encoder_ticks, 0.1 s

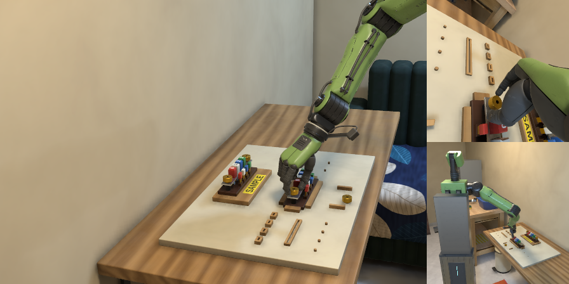R joints -44 58 94 -16 54, 275 -492 891, 3 -17 -98, 100 -7 4, 18, tips 15 24 124, 15 70 125, 6 44 71, -10 40 66. Torso joints 885. Base. Camera 1256 348 1491, -61 -71 -34, -75 66 -5
1543,2707,3117,1864,2667,18,15,24,124,15,70,125,6,44,71,-10,40,66,885,0,0,2048

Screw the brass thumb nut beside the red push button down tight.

1544,2704,3114,1870,2655,19,16,24,124,15,70,125,6,44,73,-10,40,66,885,0,0,2048
